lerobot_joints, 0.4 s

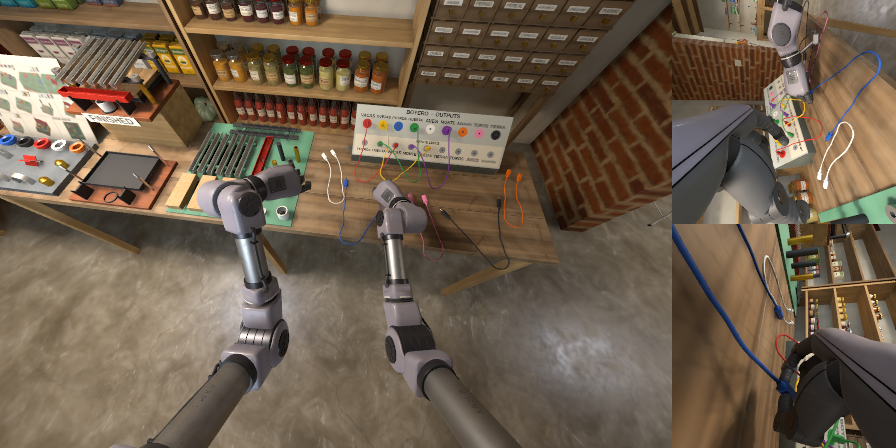R joints 24 -10 77 5 -39 -71, 699 -189 856, 65 -36 -67, 59 80 14, 1, tips 13 34 107, 22 57 109, 5 44 69, -11 40 61, -27 38 55. L joints 27 -11 112 26 -89 -87, 615 123 1030, 74 1 -67, -9 99 -8, 47, tips 15 -4 123, 24 -88 125, 5 -44 74, -11 -40 66, -27 -37 60. Torso joints 444. Base. Head 0 63. Camera 223 0 1538, 46 0 -89, 0 -100 0
{"right_j1.pos": 23.9, "right_j2.pos": -9.7, "right_j3.pos": 77.0, "right_j4.pos": 5.3, "right_j5.pos": -39.3, "right_j6.pos": -70.8, "right_grip.pos": 1, "right_thumb_x.pos": 13.5, "right_thumb_y.pos": 34.1, "right_thumb_z.pos": 107.2, "right_index_x.pos": 21.8, "right_index_y.pos": 56.8, "right_index_z.pos": 108.7, "right_middle_x.pos": 5.0, "right_middle_y.pos": 43.7, "right_middle_z.pos": 68.9, "right_ring_x.pos": -11.5, "right_ring_y.pos": 40.5, "right_ring_z.pos": 60.7, "right_little_x.pos": -27.1, "right_little_y.pos": 37.7, "right_little_z.pos": 55.1, "left_j1.pos": 26.7, "left_j2.pos": -10.7, "left_j3.pos": 112.3, "left_j4.pos": 26.4, "left_j5.pos": -88.7, "left_j6.pos": -87.2, "left_grip.pos": 49, "left_thumb_x.pos": 15.2, "left_thumb_y.pos": -4.3, "left_thumb_z.pos": 123.5, "left_index_x.pos": 24.3, "left_index_y.pos": -88.5, "left_index_z.pos": 124.9, "left_middle_x.pos": 5.0, "left_middle_y.pos": -43.6, "left_middle_z.pos": 73.8, "left_ring_x.pos": -11.3, "left_ring_y.pos": -40.4, "left_ring_z.pos": 66.0, "left_little_x.pos": -27.0, "left_little_y.pos": -37.4, "left_little_z.pos": 59.8, "t1.pos": 444.4, "forward.pos": 0.0, "left.pos": 0.0, "turn_left.pos": 0.0, "pan.pos": -0.1, "tilt.pos": 62.9}

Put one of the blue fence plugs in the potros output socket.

{"right_j1.pos": 22.0, "right_j2.pos": -0.1, "right_j3.pos": 88.2, "right_j4.pos": 30.7, "right_j5.pos": -54.3, "right_j6.pos": -78.3, "right_grip.pos": 0, "right_thumb_x.pos": 18.3, "right_thumb_y.pos": 48.8, "right_thumb_z.pos": 100.6, "right_index_x.pos": 20.8, "right_index_y.pos": 42.8, "right_index_z.pos": 100.9, "right_middle_x.pos": 5.0, "right_middle_y.pos": 43.8, "right_middle_z.pos": 64.1, "right_ring_x.pos": -11.5, "right_ring_y.pos": 41.5, "right_ring_z.pos": 57.1, "right_little_x.pos": -27.2, "right_little_y.pos": 38.9, "right_little_z.pos": 51.9, "left_j1.pos": 26.7, "left_j2.pos": -10.7, "left_j3.pos": 112.3, "left_j4.pos": 26.3, "left_j5.pos": -88.6, "left_j6.pos": -87.3, "left_grip.pos": 49, "left_thumb_x.pos": 15.3, "left_thumb_y.pos": -3.7, "left_thumb_z.pos": 123.0, "left_index_x.pos": 24.7, "left_index_y.pos": -88.3, "left_index_z.pos": 125.0, "left_middle_x.pos": 5.0, "left_middle_y.pos": -43.6, "left_middle_z.pos": 73.9, "left_ring_x.pos": -11.6, "left_ring_y.pos": -40.3, "left_ring_z.pos": 65.5, "left_little_x.pos": -27.2, "left_little_y.pos": -37.4, "left_little_z.pos": 59.8, "t1.pos": 444.5, "forward.pos": 0.2, "left.pos": -0.1, "turn_left.pos": 0.0, "pan.pos": -0.1, "tilt.pos": 62.9}
